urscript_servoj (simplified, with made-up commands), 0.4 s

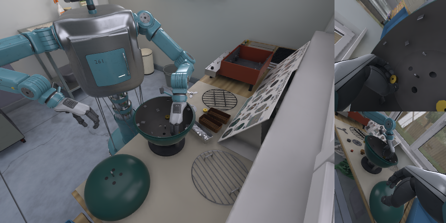R joints 105 54 -108 113 88 -35 3, 479 -139 1002, 6 8 -99, 54 84 10, 33, tips 15 23 124, 23 71 125, 7 71 125. L joints 49 34 -40 92 46 -67 4, 580 198 910, 5 4 -100, -86 51 -2, 27, tips 15 -26 123, 24 -67 125, 7 -68 124. Torso joints 325. Base. Camera 1033 8 1492, -69 23 -68, 36 93 -5
right: servoj([1.8341, 0.9415, -1.8906, 1.9793, 1.5434, -0.6088, 0.0444])
right: rq_move(167)
right: set_thumb([0.015, 0.023, 0.124])
right: set_index([0.023, 0.071, 0.125])
right: set_middle([0.007, 0.071, 0.125])
left: servoj([0.8517, 0.5974, -0.7031, 1.6000, 0.7958, -1.1751, 0.0642])
left: rq_move(185)
left: set_thumb([0.015, -0.026, 0.123])
left: set_index([0.024, -0.067, 0.125])
left: set_middle([0.007, -0.068, 0.124])
set_torso([0.325])
set_base([0.000, 0.000, 0.0000])

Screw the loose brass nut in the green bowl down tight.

right: servoj([1.8346, 0.9406, -1.8908, 1.9790, 1.5425, -0.6093, 0.0456])
right: rq_move(168)
left: servoj([0.7795, 0.3523, -0.6836, 1.6512, 0.0734, -1.5931, 0.9864])
left: rq_move(187)
left: set_thumb([0.015, -0.028, 0.124])
left: set_index([0.024, -0.065, 0.126])
left: set_middle([0.007, -0.069, 0.125])
set_base([0.000, 0.000, 0.0003])
